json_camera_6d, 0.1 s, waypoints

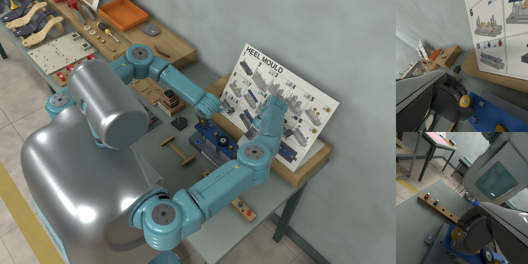R 173 92 1286, -1 63 78, -85 41 -34, 30, tips 15 24 125, 24 69 126, 6 70 125. L 18 -46 1399, 0 63 78, 29 74 -60, 30, tips 15 -24 125, 24 -69 126, 7 -70 126. Base. Camera 1176, -1 -63 -78
{"right": {"position": [0.173, 0.092, 1.286], "rotation": [0.530, 0.661, -0.532, -0.848, 0.408, -0.338], "gripper": 0.030, "thumb": [0.015, 0.024, 0.125], "index": [0.024, 0.069, 0.126], "middle": [0.006, 0.070, 0.125]}, "left": {"position": [0.018, -0.046, 1.399], "rotation": [0.956, -0.231, 0.183, 0.295, 0.741, -0.603], "gripper": 0.030, "thumb": [0.015, -0.024, 0.125], "index": [0.024, -0.069, 0.126], "middle": [0.007, -0.070, 0.126]}, "base": [0.000, 0.000, 0.000]}

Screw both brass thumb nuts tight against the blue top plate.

{"right": {"position": [0.173, 0.092, 1.286], "rotation": [0.529, 0.659, -0.535, -0.848, 0.410, -0.335], "gripper": 0.023, "thumb": [0.015, 0.030, 0.125], "index": [0.024, 0.062, 0.126], "middle": [0.006, 0.065, 0.125]}, "left": {"position": [0.019, -0.047, 1.399], "rotation": [0.956, -0.229, 0.182, 0.292, 0.741, -0.604], "gripper": 0.023, "thumb": [0.015, -0.030, 0.125], "index": [0.024, -0.062, 0.126], "middle": [0.007, -0.064, 0.126]}, "base": [0.000, 0.000, 0.000]}
